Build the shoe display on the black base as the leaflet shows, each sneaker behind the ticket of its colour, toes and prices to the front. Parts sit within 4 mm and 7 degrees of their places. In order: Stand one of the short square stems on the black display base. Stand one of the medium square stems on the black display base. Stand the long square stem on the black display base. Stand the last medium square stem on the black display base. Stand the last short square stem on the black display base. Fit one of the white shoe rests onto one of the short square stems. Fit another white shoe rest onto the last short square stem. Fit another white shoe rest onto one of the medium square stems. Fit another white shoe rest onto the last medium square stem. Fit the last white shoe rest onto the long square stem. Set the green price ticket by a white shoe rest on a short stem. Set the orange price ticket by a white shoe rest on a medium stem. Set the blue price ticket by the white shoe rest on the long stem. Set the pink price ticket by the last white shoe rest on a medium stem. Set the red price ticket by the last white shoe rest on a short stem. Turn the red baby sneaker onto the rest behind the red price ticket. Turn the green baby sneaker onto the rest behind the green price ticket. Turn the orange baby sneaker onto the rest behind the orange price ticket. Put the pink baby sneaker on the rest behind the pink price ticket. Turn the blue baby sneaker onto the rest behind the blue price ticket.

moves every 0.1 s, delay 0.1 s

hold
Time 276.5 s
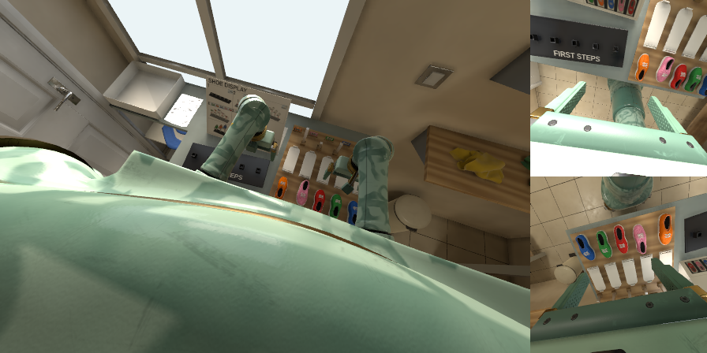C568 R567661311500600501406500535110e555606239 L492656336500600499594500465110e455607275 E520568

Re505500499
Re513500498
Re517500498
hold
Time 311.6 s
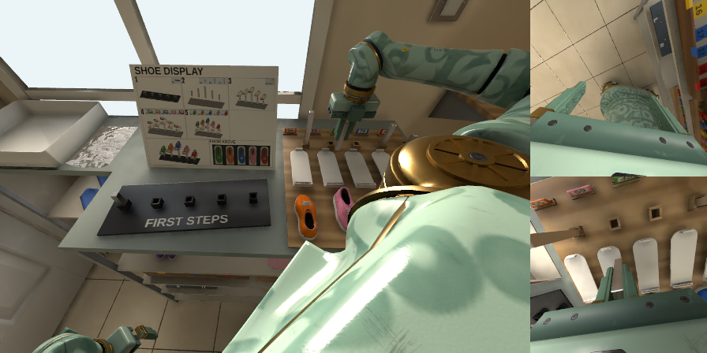C549 R554591365500600502600500499014e607531315 L419661244501600500565500576110e464615189 E450549

R456500464499499501500
R456500464499498501500
R456500464
R455500464
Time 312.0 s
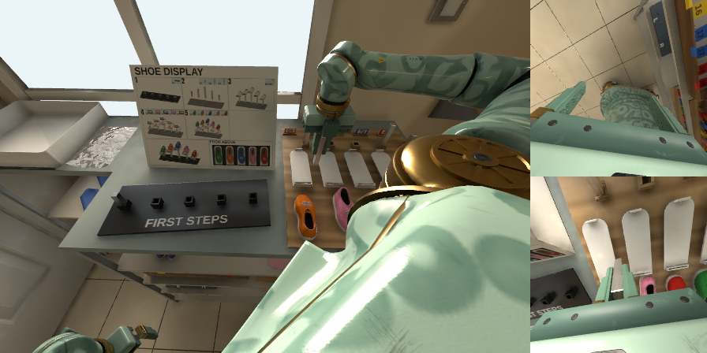C549 R535592351500600502600500500014e602534323 L419661244500600500565500576110e464615189 E450549

R454501466499499500500
R451501472
R448500478
R446500484
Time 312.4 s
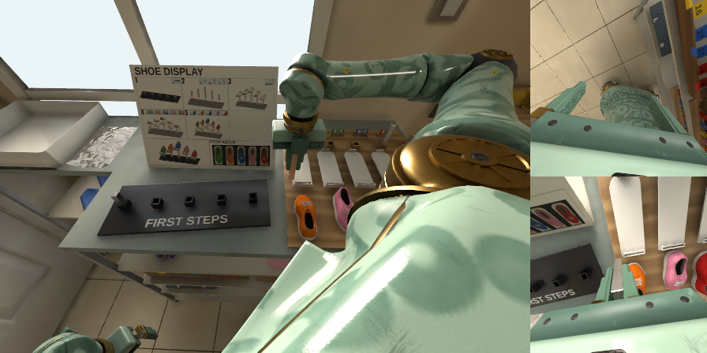C549 R515592337500600502600500501014e587536337 L419661244500600500565500576110e464615189 E450549

R445500488500499501500e440506528
R444500489e438503522
R444500490500499501500
R444500490500499501500
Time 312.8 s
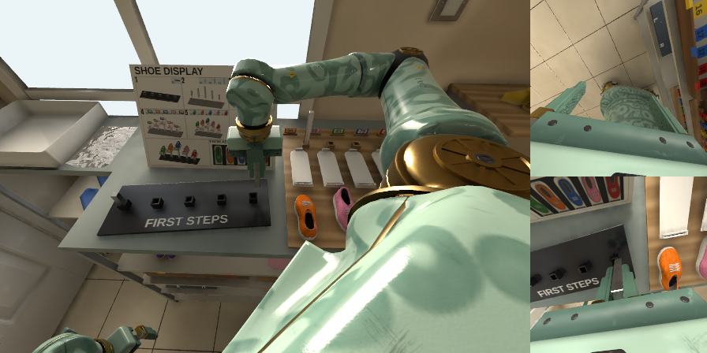C549 R495592332500600501600500502014e561539350 L419661244500600500565500576110e464615189 E450549

R445500490
R445500490500499501500
R445500489
R445500489500499501500
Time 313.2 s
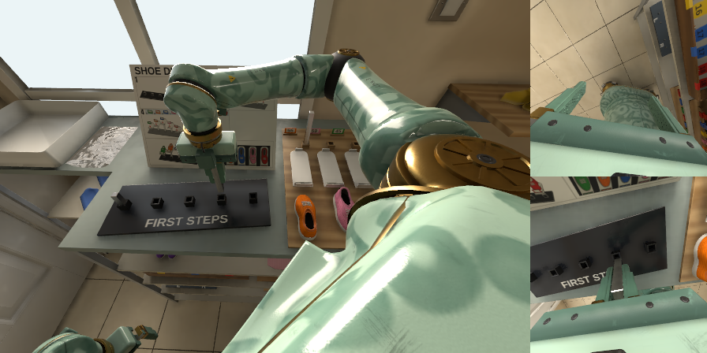C549 R468592327500600501600500503014e536541352 L419661244500600500565500576110e464615189 E450549

R445500489
R445500489501499501500
R446500489
R450501490501499501500
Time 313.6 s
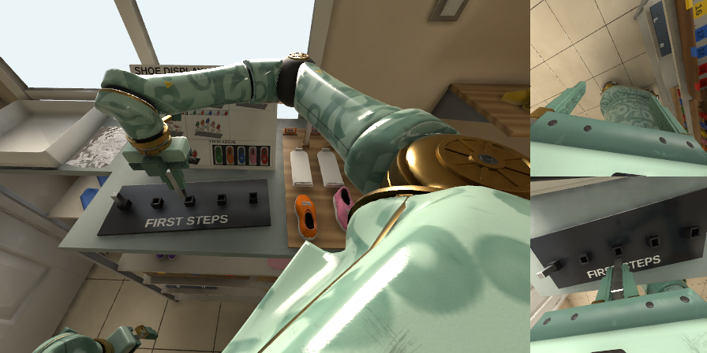C549 R444592323501600501600499505014e512541347 L419661244500600500565500576110e464615189 E450549

R457503492500499501500
R473507495
R489510498
R497507500
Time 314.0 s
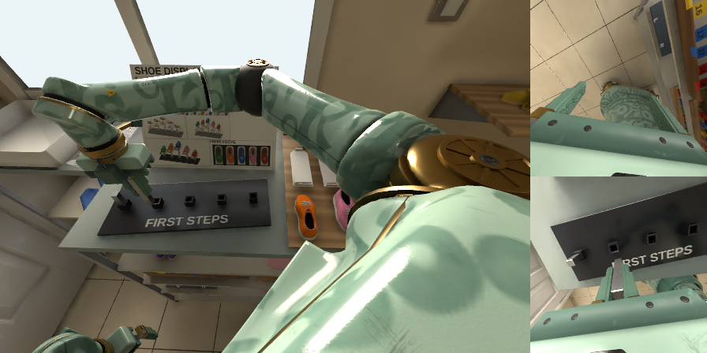C549 R428593319501600500600499506014e496541339 L420661244501600500565500576110e464615189 E450549

hold
hold
hold
hold
R500503508
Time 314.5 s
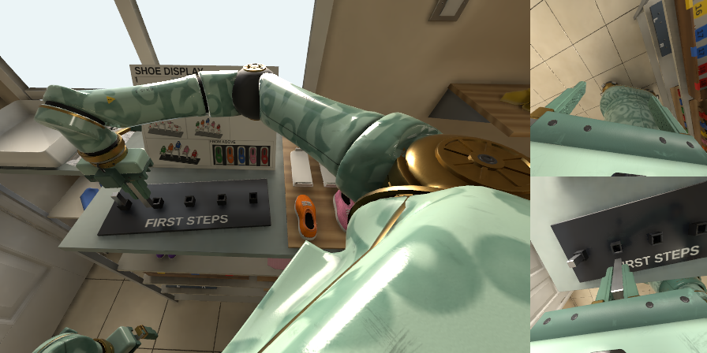C549 R426596319500600501600500506014e496542338 L419661244501600500565500576110e464615189 E450549

R499506514
R499506514
R499504511501499500500
R500504506
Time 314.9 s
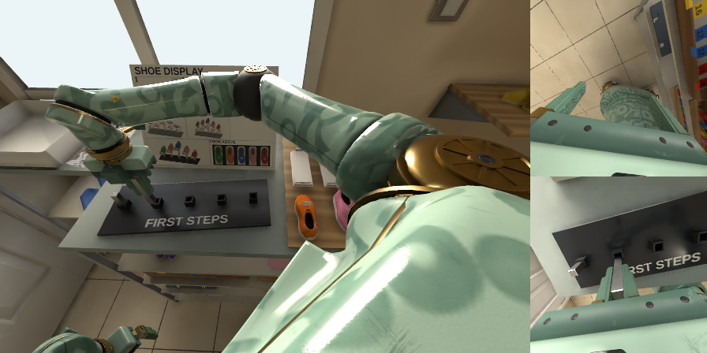C549 R426598323500600501600500506014e496543339 L419661244501600500565500576110e464615189 E450549

R500504501
R500505500
R500505500
R500506499
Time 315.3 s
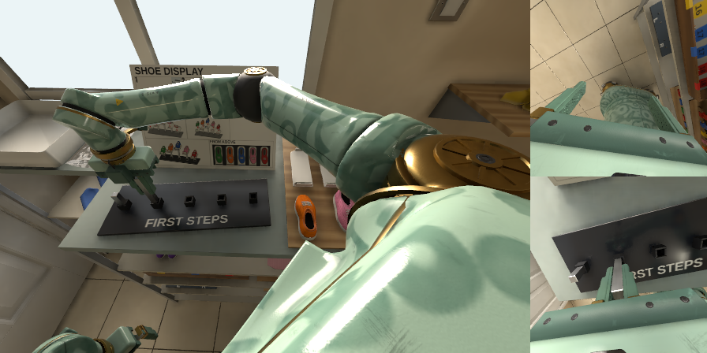C549 R425600325500600501600500506014e496544339 L419661244501600500565500576110e464615189 E450549

R500509500
L500500500
hold
R500499500
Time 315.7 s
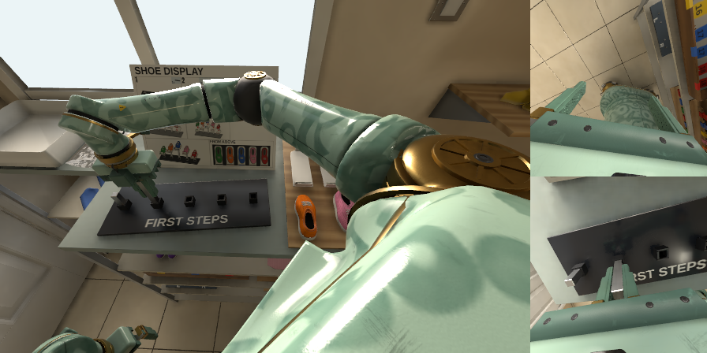C549 R426603325501600501600499506014e496545338 L419661244501600500565500576110e464615189 E450549

hold
hold
R500502500
R500505500
R500507500
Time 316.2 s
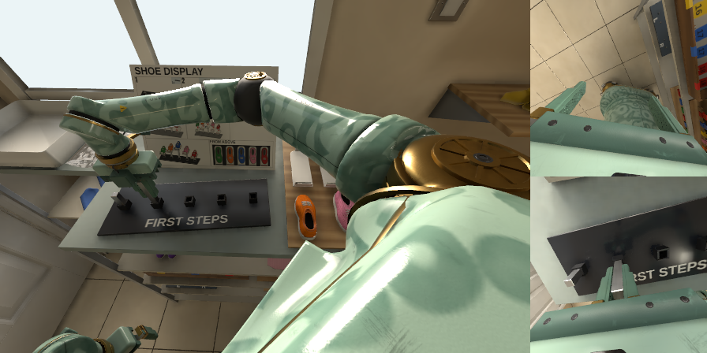C549 R425603325500600501600500506014e496545339 L419661244501600500565500576110e464615189 E450549

R500506500500500500518
R500503500
hold
hold
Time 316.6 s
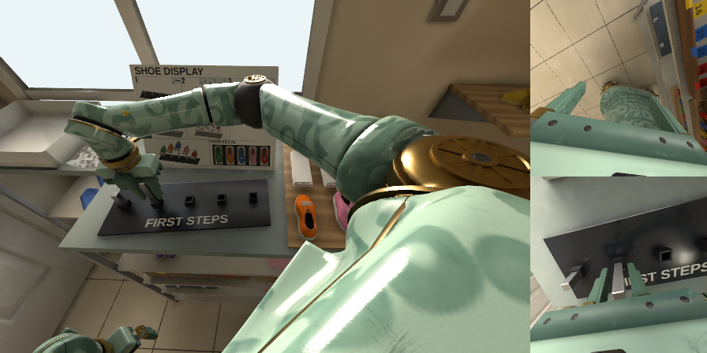C549 R425605325500600501600500506032e496547338 L420661244501600500565500576110e464615189 E450549

R500498499
R500491500
R500481500
R500468500
R503460499500500500512
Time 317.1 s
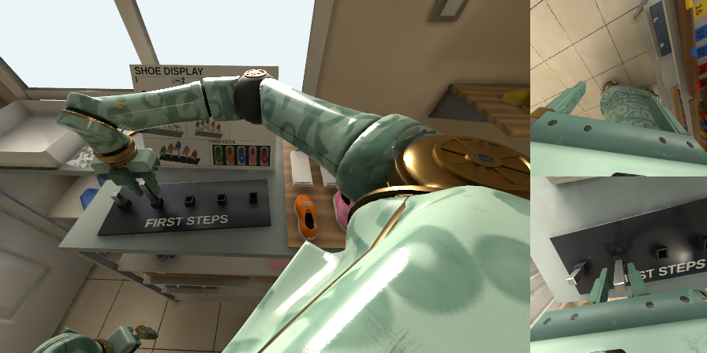C549 R425600325500600501600500506032e496544339 L420661244501600500565500576110e464615189 E450549

R513461501
R526469504500501500500
R540481507
R550491508
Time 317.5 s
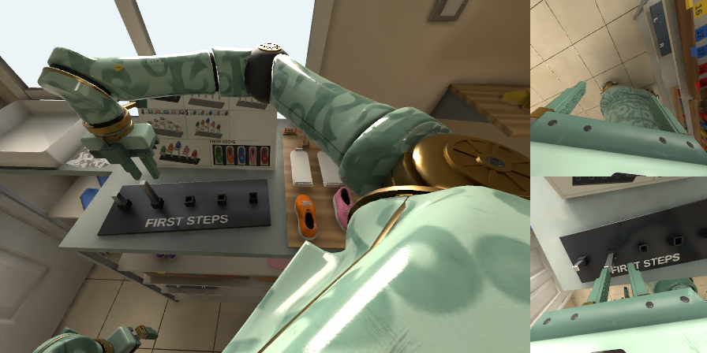C549 R433585326499600502600501506032e501535342 L420661244501600500565500576110e464615189 E450549

R555496508499501499500
R556497507499502499500
R557496506
R557496506500501499500
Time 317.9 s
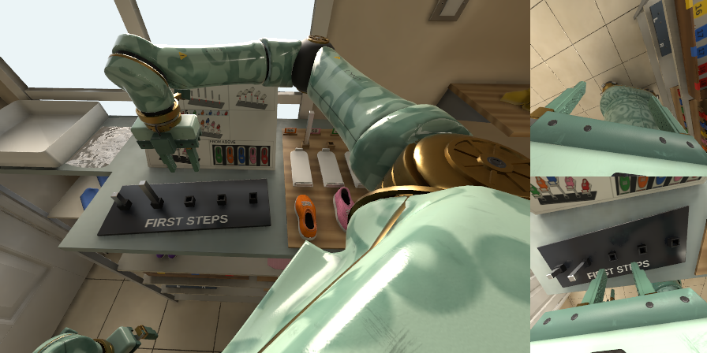C549 R456583329499600501600501504044e522535351 L419661244501600500565500576110e464615189 E450549

R557496506500501499500
R556495506
R556495505499501499500
R556495504
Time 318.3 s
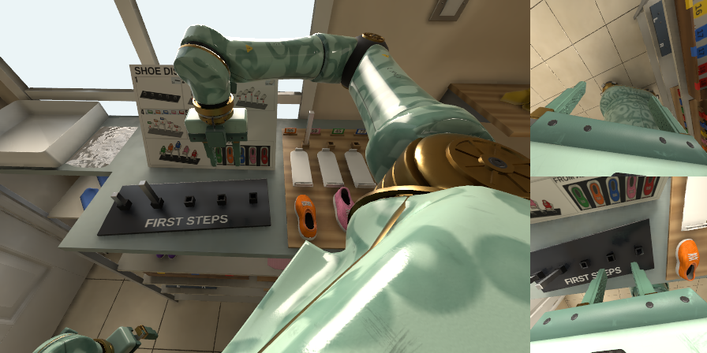C549 R480581332499600502600501503044e546534353 L419661244501600500565500576110e464615189 E450549

R556495504500501499500
R557495504
R556496506500501499500
R554495511
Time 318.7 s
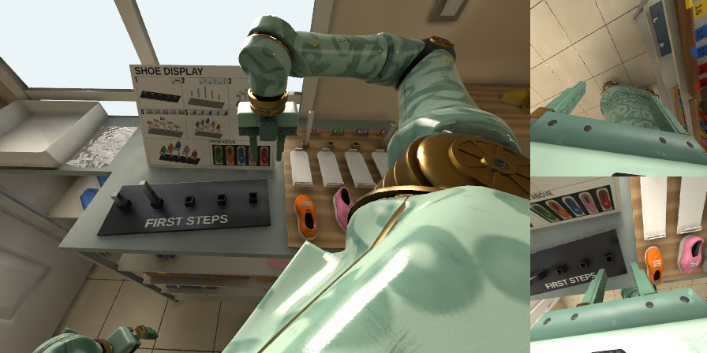C549 R504579334499600502600501502044e572534346 L419661244501600500565500576110e464615189 E450549

R549495522500501499500
R542495533
R533496543500501499500
R524496549500502499500
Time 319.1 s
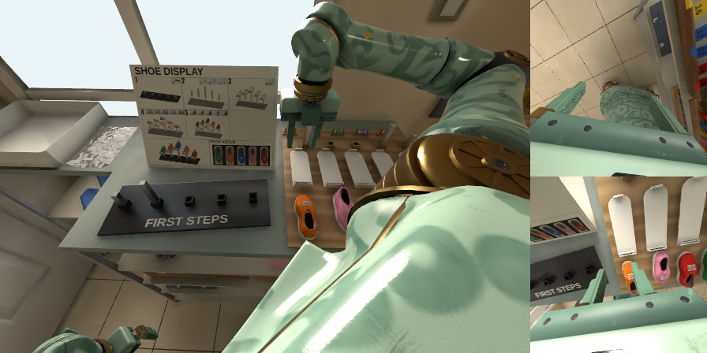C549 R523577345499600501600501501044e593535333 L419661244501600500565500576110e464615189 E450549

R518495553
R516495554
R515496555501501499500
R514496553
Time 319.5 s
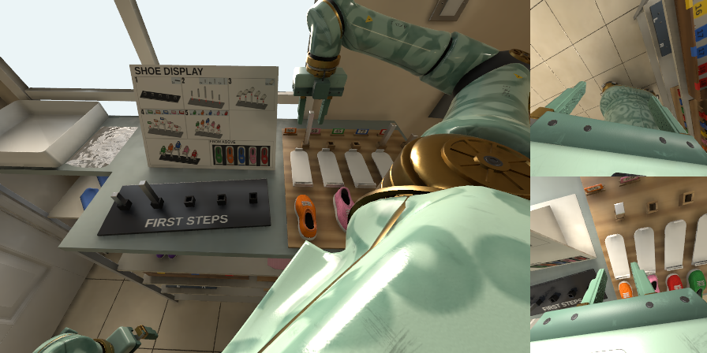C549 R530575364499600500600501499044e594535332 L419661244501600500565500576110e464615189 E450549

R512497548501501500500
R509500538501501500500
R506506523
R503509511
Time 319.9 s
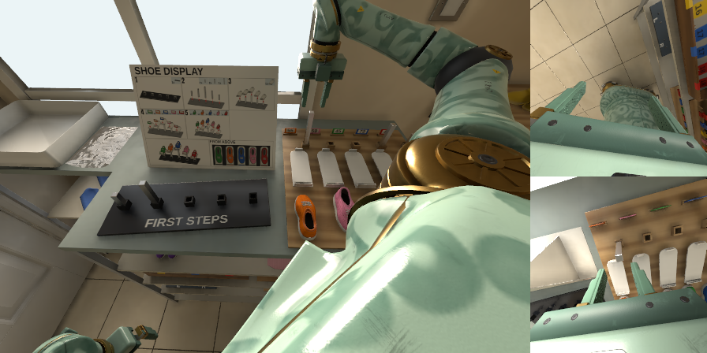C549 R535574384499600500600501498044e588535337 L419661244500600500565500576110e464615189 E450549

R502507504
hold
hold
hold
R500507500
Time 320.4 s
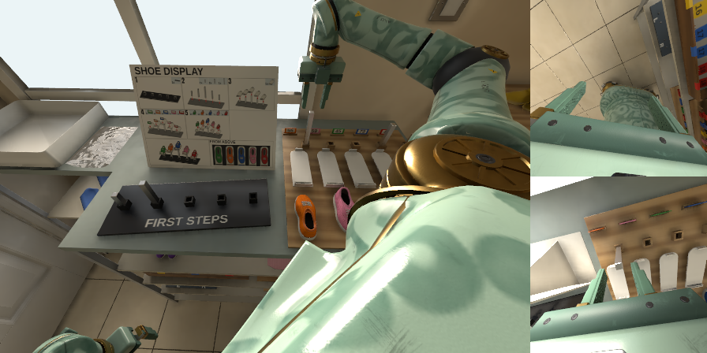C549 R536577387499600501600501497044e588535337 L419661244501600500565500576110e464615189 E450549

R501515500
R501524500
R501531500
R501533500501501500500
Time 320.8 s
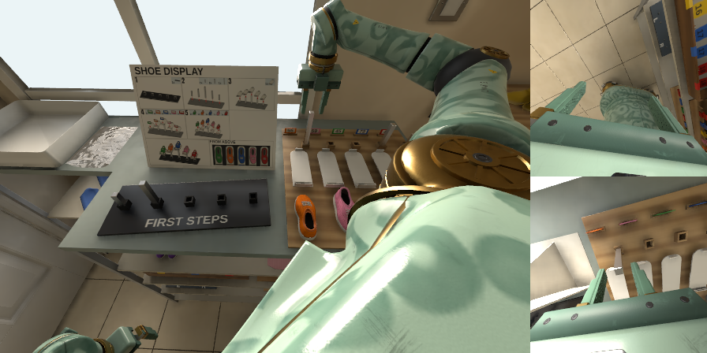C549 R536583387500600501600500498044e588535337 L419661244501600500565500576110e464615189 E450549

R501530500
R501522499
R500514499
R500506500
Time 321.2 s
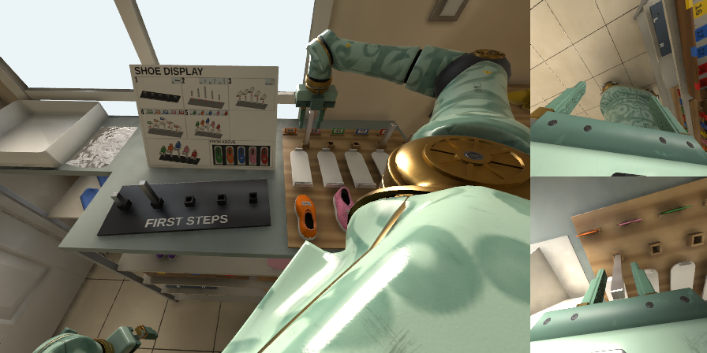C549 R536596387500600502600500497044e589536336 L419661244501600500565500576110e464615189 E450549

hold
hold
R500499499500500500460
R500500499500500500460
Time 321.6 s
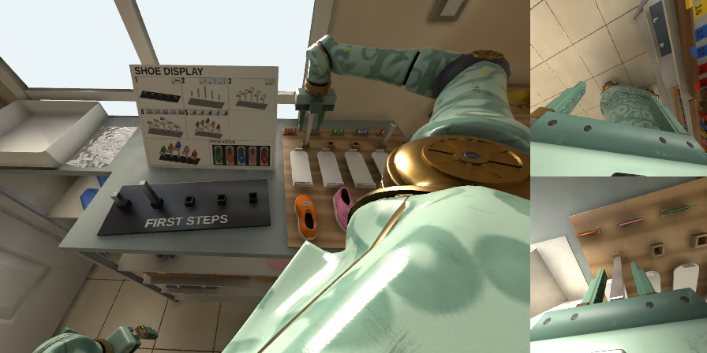C549 R536597387500600502600500497044e589536336 L419661244501600500565500576110e464615189 E450549

R500500500500500500474
hold
R501498500
R501490500
R500480498
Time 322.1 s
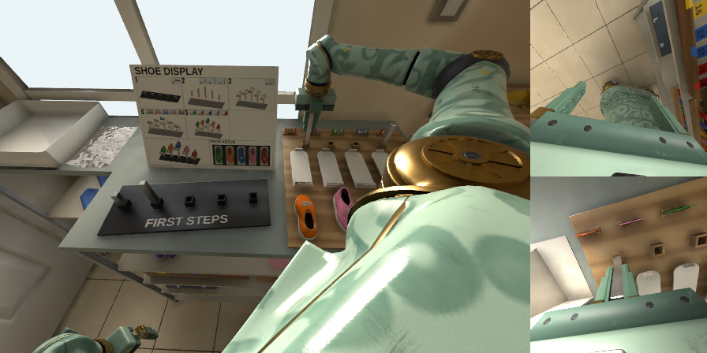C549 R536597387500600502600500497014e589536336 L419661244501600500565500576110e464615189 E450549

R497471488500499500500
R493467477
R489476462e510500492 Le500500499
R487488451499499500500
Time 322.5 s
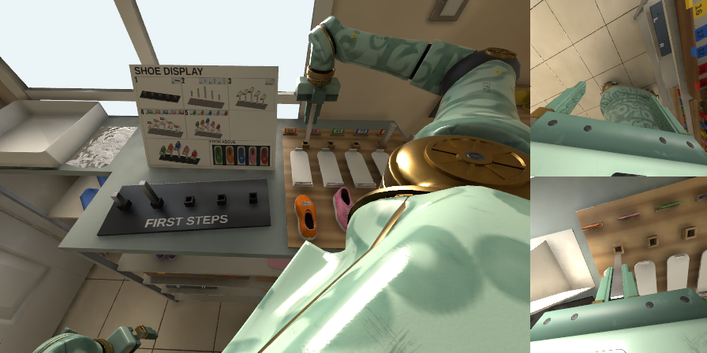C549 R535586382500600502600500498014e591535335 L419661244501600500565500576110e464615189 E450549

R485496446499498500500
R485499444
R484500444499499500500
R483501445499499500500
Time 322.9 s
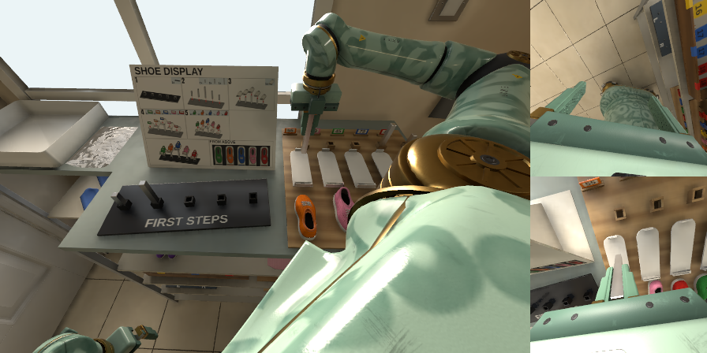C549 R529583361500600503600500499014e595535331 L419661244501600500565500576110e464615189 E450549

R476501450
R467500456499499500500
R457500467499498500500
R449501477
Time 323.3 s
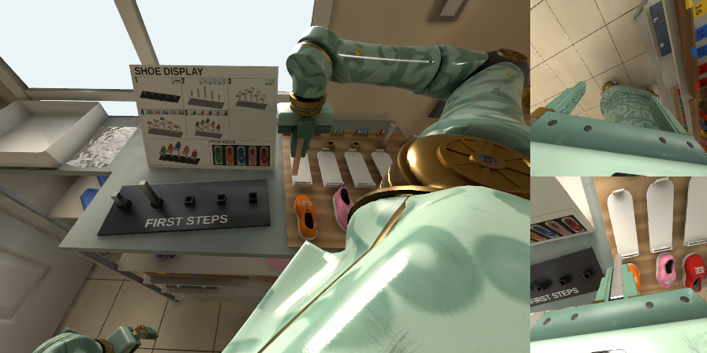C549 R518584340500600503600500500014e590535335 L419661244500600500565500576110e464615189 E450549

R445501484499499501500e440500532
R443501487499499501500e437497526
R443500488500499501500
R444500488500499501500
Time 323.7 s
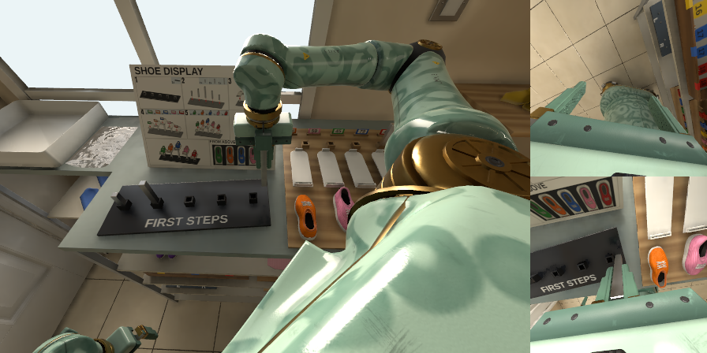C549 R496584332501600502600499502014e566536349 L419661244500600500565500576110e464615189 E450549

R444500487500498501500
R443500486
R444501485500499501500
R445501485500499501500
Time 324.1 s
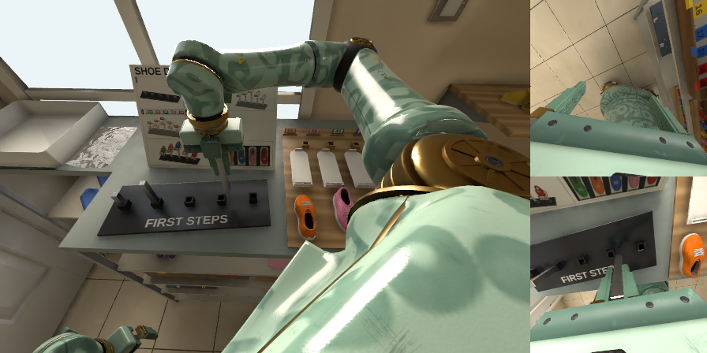C549 R472584327501600502600499504014e539536353 L419661244500600500565500576110e464615189 E450549

R450501485500498501500
R457503487
R472507491
R487510496
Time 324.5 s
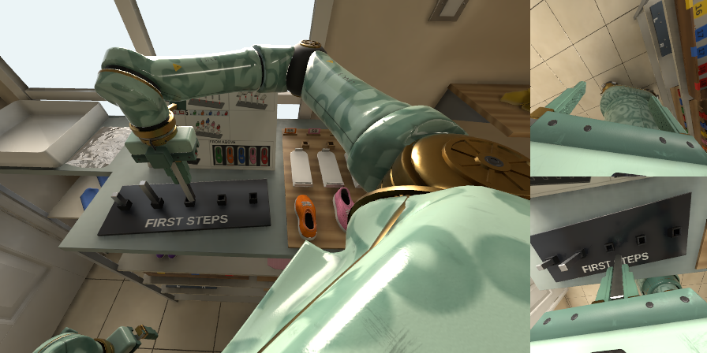C549 R451585321501600501600499506014e517536349 L419661244501600500565500576110e464615189 E450549

R496508498
hold
hold
hold
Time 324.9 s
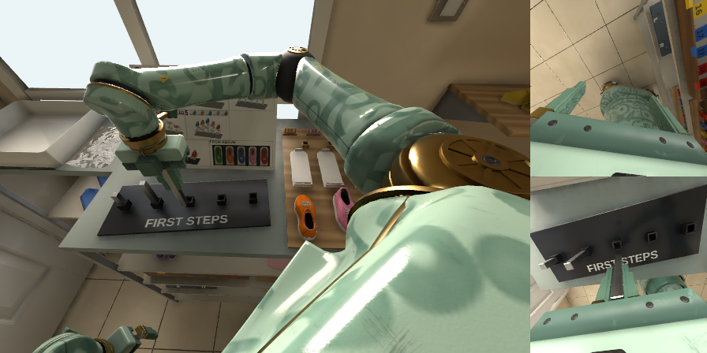C549 R448589320500600501600500506014e514538348 L419661244501600500565500576110e464615189 E450549

R501499500
hold
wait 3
R500502508
R500505515
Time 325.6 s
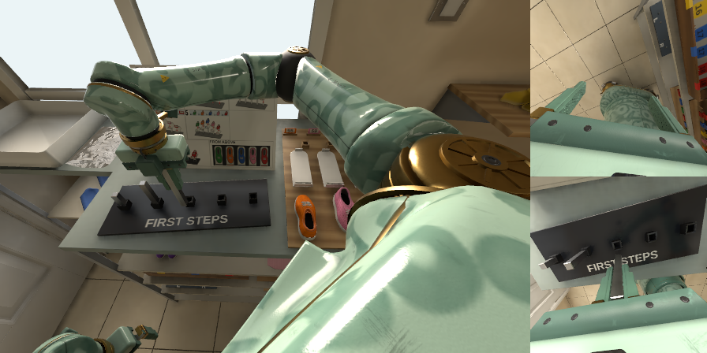C549 R448589321500600501600500506014e514538348 L419661244501600500565500576110e464615189 E450549

R500505515
R500503511
R500503506500500500500
R500504502
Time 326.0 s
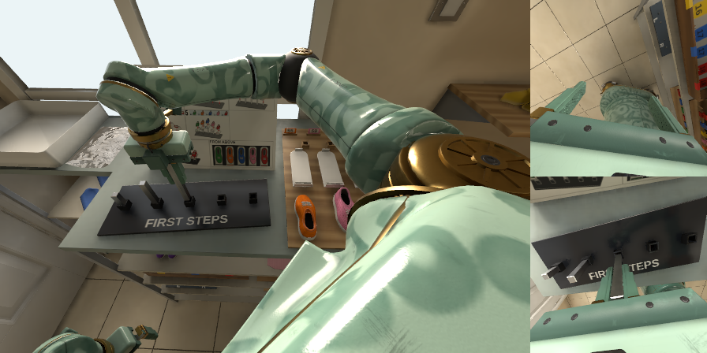C549 R447591327500600501600500506014e516539349 L419661244501600500565500576110e464615189 E450549

R501505500
R501505499
R501506499
R500507500
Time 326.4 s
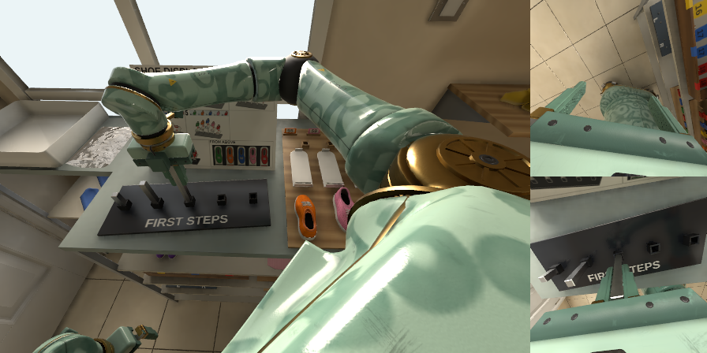C549 R448593327500600501600500506014e516540349 L419661244501600500565500576110e464615189 E450549

hold
hold
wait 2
R500503500
R500506500
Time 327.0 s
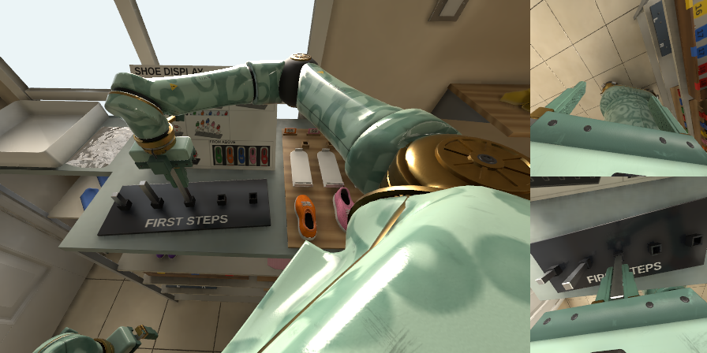C549 R447595327500600501600500506014e516541349 L419661244501600500565500576110e464615189 E450549

R501507500
R501506500500500500518
hold
hold
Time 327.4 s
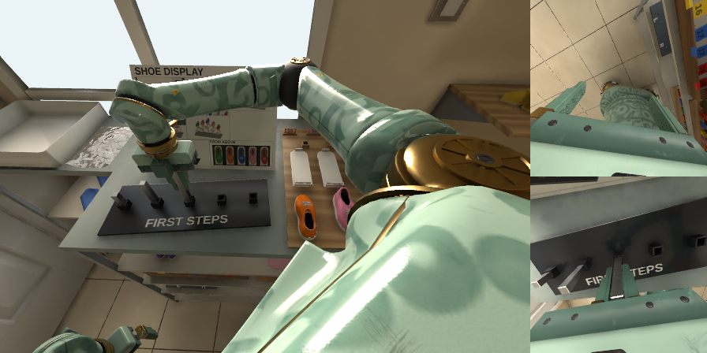C549 R448598327500600501600500506028e517543349 L419661244501600500565500576110e464615189 E450549

R500499499
R500498499
R500490499
R500480500
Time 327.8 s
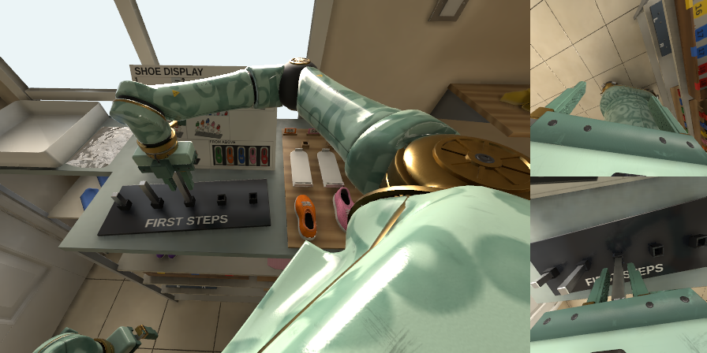C549 R448598327500600501600500506032e516543349 L419661244501600500565500576110e464615189 E450549

R500468500
R501460500500500500512
R505459500
R512465501
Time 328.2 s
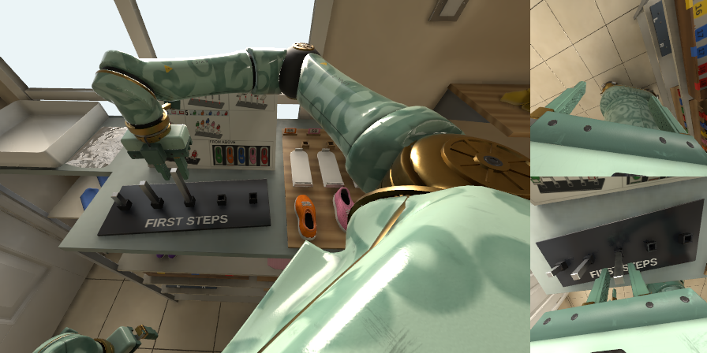C549 R448585327500600501600500506044e516536349 L419661244501600500565500576110e464615189 E450549

R528480503
R544494505
R554500507500501500500
R556502507
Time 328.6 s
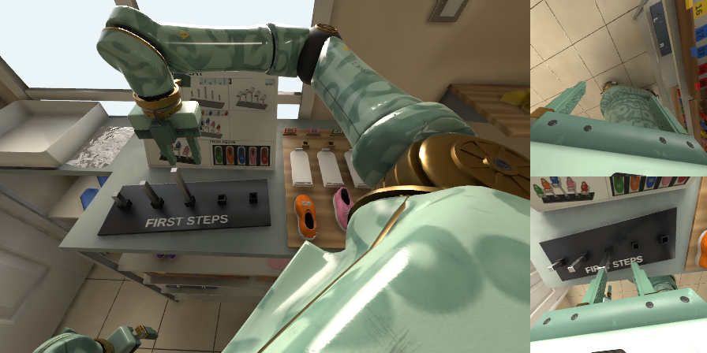C549 R459576328500600501600500506044e527531351 L419661244501600500565500576110e464615189 E450549

R556503506500501499500
R556503506500501499500
R557503506
R556503506500501499500
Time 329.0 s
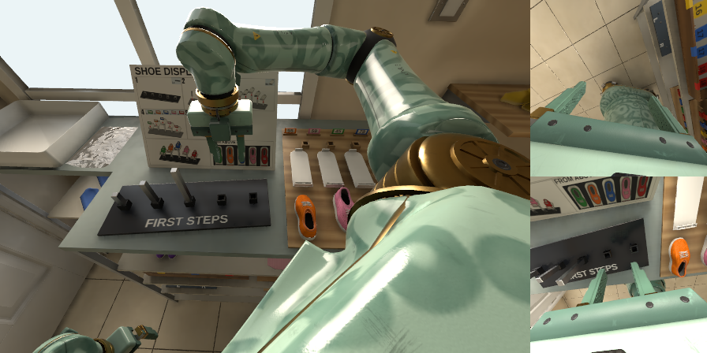C549 R480577331499600502600501505044e552532352 L419661244501600500565500576110e464615189 E450549

R556503507
R556503509500501499500
R555503512
R554503517
